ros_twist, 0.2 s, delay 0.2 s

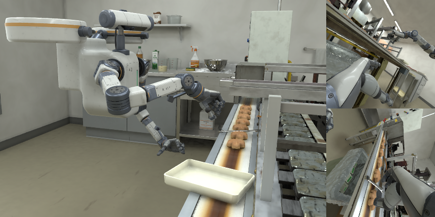R 514 -104 892, 59 1 -81, 17 98 13, 15, tips 17 25 106, 17 68 107, 6 44 74, -10 40 66, -22 39 60. L 260 72 663, 1 -99 -13, -90 5 -44, 96, tips 15 12 123, 21 -106 124, 4 -106 125, -13 -107 122, -28 -104 102. Camera 662 -1312 1176, -29 93 -21, 95 30 2

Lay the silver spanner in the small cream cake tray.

right_twist: {linear: {x: 0.001, y: 0.002, z: 0.002}, angular: {x: -0.01, y: 0.00, z: 0.02}}
right_gripper: {position: 0.015}
right_thumb: {thumb_x: 0.000, thumb_y: 0.000, thumb_z: 0.000}
right_index: {index_x: 0.000, index_y: 0.000, index_z: 0.000}
right_middle: {middle_x: 0.000, middle_y: 0.000, middle_z: 0.000}
right_ring: {ring_x: 0.000, ring_y: 0.000, ring_z: 0.000}
right_little: {little_x: 0.000, little_y: 0.000, little_z: 0.000}
left_twist: {linear: {x: 0.000, y: 0.000, z: 0.000}, angular: {x: 0.00, y: 0.00, z: 0.00}}
left_gripper: {position: 0.096}
left_thumb: {thumb_x: 0.000, thumb_y: 0.000, thumb_z: 0.000}
left_index: {index_x: 0.000, index_y: 0.000, index_z: 0.000}
left_middle: {middle_x: 0.000, middle_y: 0.000, middle_z: 0.000}
left_ring: {ring_x: 0.000, ring_y: 0.000, ring_z: 0.000}
left_little: {little_x: 0.000, little_y: 0.000, little_z: 0.000}
